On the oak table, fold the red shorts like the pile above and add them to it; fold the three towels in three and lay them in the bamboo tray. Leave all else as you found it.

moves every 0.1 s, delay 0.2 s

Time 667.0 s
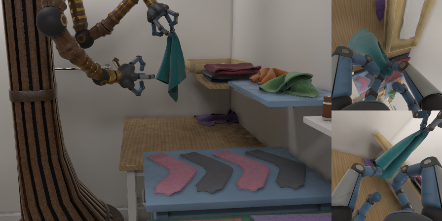C512 R476554729572507569569500427047t500468677i534500632m500535679r466500633e396489601 L507501756554584487555477581003t500508677i534500632m496486680r466500632e387506773

hold
hold
hold
R498499502
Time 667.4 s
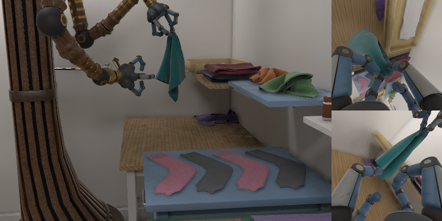C512 R476554729572507569569500427047t500468677i534500632m500535679r466500633e396489601 L507501756554584487555477581003t500508677i534500632m496486680r466500632e387506773

hold
hold
hold
R502498504497498502500
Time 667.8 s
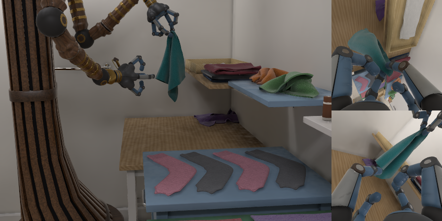C512 R475554730572507569569500427047t500468677i534500632m500535679r466500633e396489601 L507501756554584487555477581003t500508677i534500632m496486680r466500632e387506773

R505497508495496505500
R508496512494496506500
R510495516493495506500
R511495517493495506500
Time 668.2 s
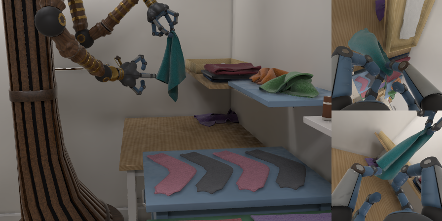C512 R478553733569515571572500430047t500468677i534500632m500535679r466500633e394489601 L507501756554584487555477581003t500508677i534500632m496486680r466500632e387506773

R510496516494496505500e475509520
R508498513497497503500e484509519
R507499512e492508517
R507502510e496508515
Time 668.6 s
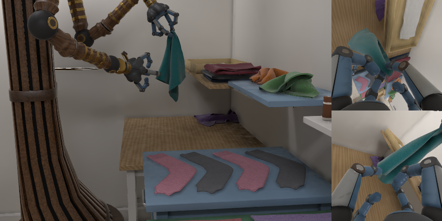C512 R483552740563525573576500435047t500468677i534500632m500535679r466500633e385493608 L507501757554583487555477581003t500508677i534500632m496486680r466500632e387506773

R508502510e499507515
R507504509e500507514
R506503509e502506512
R505503508e502506510
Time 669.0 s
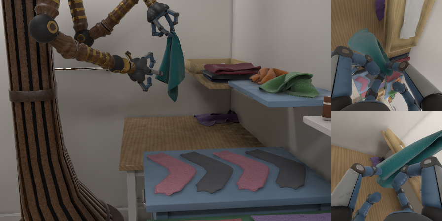C512 R486553744563525574576500435047t500468677i534500632m500535679r466500633e385496615 L507501756554584487555477581003t500508677i534500632m496486680r466500632e387506773

R504503506e502505509
R503503504e501503507
R501501503e501502505
R500500502e501501503
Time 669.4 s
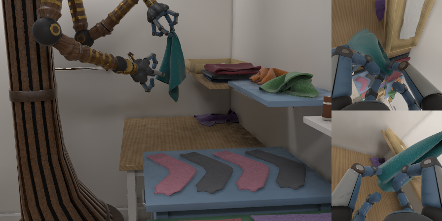C512 R489555747563525574576500435047t500468677i534500632m500535679r466500633e386497618 L507501756554583487555477581003t500508677i534500632m496486680r466500632e387506773

Re500501502
hold
hold
hold
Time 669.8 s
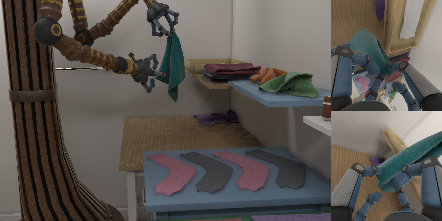C512 R489555747563525573576500435047t500468677i534500632m500535679r466500633e386498618 L507502756554584487555477581003t500508677i534500632m496486680r466500632e387506773

hold
hold
hold
hold
Rt500510500m500493501
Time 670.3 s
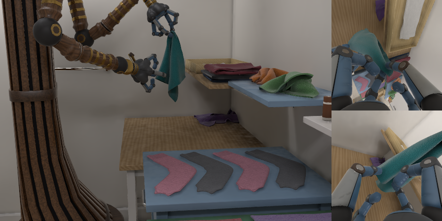C512 R489555747563525573576500435047t500468677i534500632m500535679r466500633e386498618 L507501756554583487555477581003t500508677i534500632m496486680r466500632e387506773

Rt500506504
Rt500506504
Rt500511500m500493500
Rt500515496m500493500
